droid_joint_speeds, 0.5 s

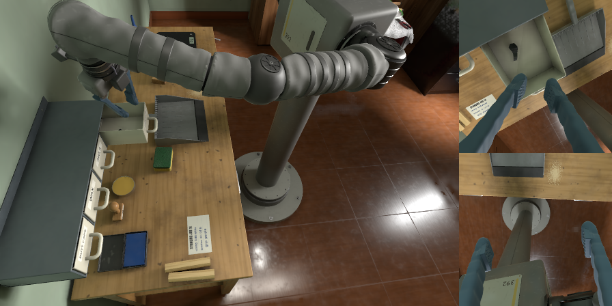R joints 127 47 -75 123 -96 137 -140, 290 -178 1257, 0 0 -100, -7 -100 0, 124. L joints 98 8 -77 37 -129 131 -65, 670 75 1115, -11 -21 -97, -76 -61 22, 26. Camera 646 601 1617, -28 -49 -83, -91 40 7

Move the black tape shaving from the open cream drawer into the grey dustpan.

[0.00, 0.00, 0.00, 0.00, 0.00, 0.00, 0.00, 0.00, 0.00, -0.24, -0.09, -0.35, -0.07, -0.17, -0.07, 0.79]
